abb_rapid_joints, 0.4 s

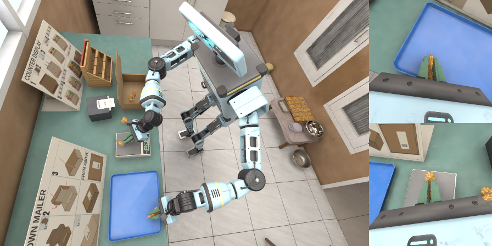R joints 108 -10 -88 62 -145 74 75, 658 125 66, 71 4 -70, 7 -100 1, 5. L joints 80 68 -57 82 -109 39 9, 645 511 24, 71 -6 -71, -9 -100 0, 12. Torso joints 379. Base. Camera 674 515 987, -34 -37 -87, -90 40 18
T_ROB_R: MoveAbsJ [108.1,-9.7,-88.4,62.3,-145.1,73.7,75.1], vmax, fine, tool0;
T_ROB_R: g_MoveTo 5.5;
T_ROB_L: MoveAbsJ [80.0,68.2,-57.2,82.3,-109.2,39.3,8.9], vmax, fine, tool0;
T_ROB_L: g_MoveTo 11.6;
Set_torso [378.7];
Set_base [0.0,0.0,0.0];

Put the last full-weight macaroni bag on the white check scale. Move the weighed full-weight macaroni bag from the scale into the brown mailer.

T_ROB_R: MoveAbsJ [112.5,-3.1,-86.4,78.6,-140.6,81.8,76.3], vmax, fine, tool0;
T_ROB_R: g_MoveTo 4.6;
T_ROB_L: MoveAbsJ [84.4,68.5,-55.4,89.5,-109.9,47.2,11.2], vmax, fine, tool0;
T_ROB_L: g_MoveTo 10.2;
Set_base [0.0,0.2,0.0];
